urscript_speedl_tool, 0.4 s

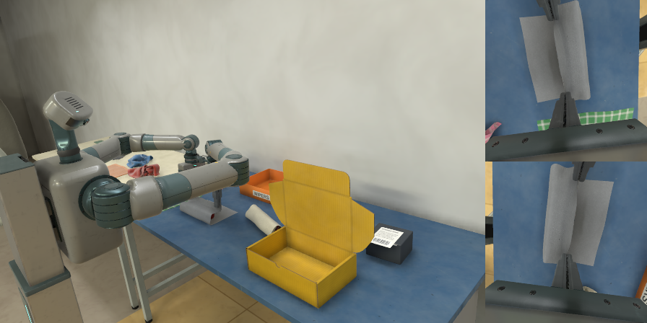R -187 686 1526, -7 99 -7, 74 10 67, 2. L -312 685 1664, -7 99 -7, -74 -10 -67, 2. Base. Camera 751, -3 31 95, 99 11 0

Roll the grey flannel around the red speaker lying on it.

speedl(in_tool([0.002, 0.000, 0.031, 0.00, 0.00, 0.00]), a=5) # right
rq_move(254) # right
speedl(in_tool([-0.001, -0.001, 0.031, -0.01, 0.00, 0.00]), a=5) # left
rq_move(252) # left
set_base([0.000, 0.000, 0.000])
